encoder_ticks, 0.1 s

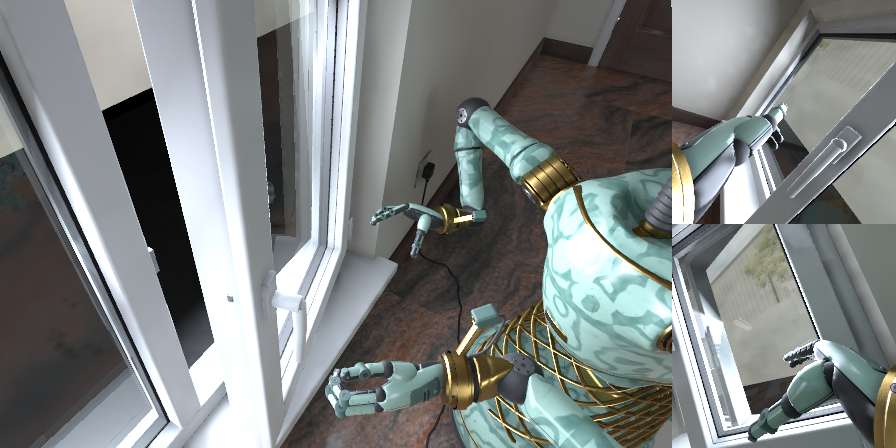R joints 139 77 -39 138 -80 91 26, 318 -260 454, 80 57 -19, 60 -70 38, 81, tips 13 -10 103, 18 89 104, 3 90 105. L joints 94 44 84 119 5 60 -1, 516 53 588, 61 -78 -10, -79 -62 2, 0, tips 54 -81 67, 19 -68 88, 4 -71 93. Torso joints 164. Camera 621 328 1065, -22 -71 -67, -97 25 4
3634,2921,1609,3616,1136,3082,2345,81,13,-10,103,18,89,104,3,90,105,3116,2549,3007,3398,2102,2726,2036,0,54,-81,67,19,-68,88,4,-71,93,164

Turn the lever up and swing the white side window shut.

3634,2922,1609,3615,1135,3082,2346,81,13,-10,103,18,89,104,3,90,105,3008,2496,3015,3262,1892,2595,2140,0,54,-81,67,19,-68,88,4,-70,93,164
